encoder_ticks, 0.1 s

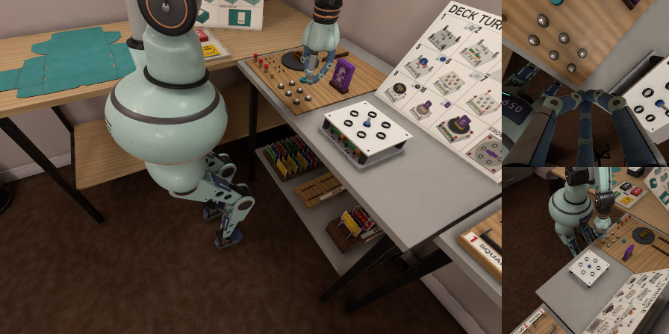R joints 24 9 134 7 28 52, 288 -139 916, 0 -1 -100, 13 -99 1, 0, tips 0 -7 147, 7 4 147, -7 4 147. Torso joints 263. Base. Camera -155 -623 1278, 30 57 -77, 89 -45 2
2326,2155,3577,2129,2369,2639,0,0,-7,147,7,4,147,-7,4,147,263,0,0,2048

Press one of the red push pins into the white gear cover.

2323,2155,3578,2127,2369,2642,0,0,-1,145,1,0,145,0,0,144,263,0,0,2048
